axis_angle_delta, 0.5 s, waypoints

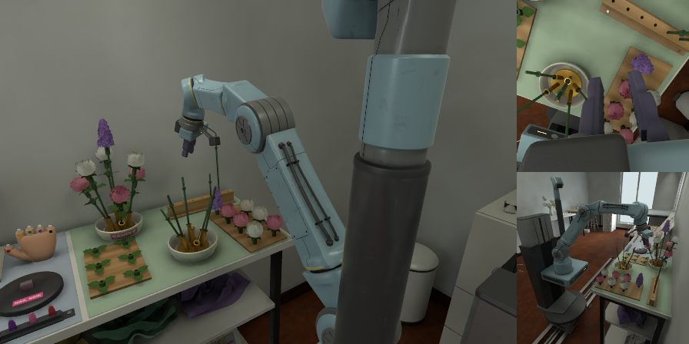R 693 30 259, 31 11 -94, 58 -81 9, 23. Base. Camera -179 392 534, 76 -55 -35, -59 -81 0

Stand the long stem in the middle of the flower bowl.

position: 4.6 -10.7 1.0; rotation: 0.51 -0.67 -0.54 18.2
base: 0.0 0.1 0.0
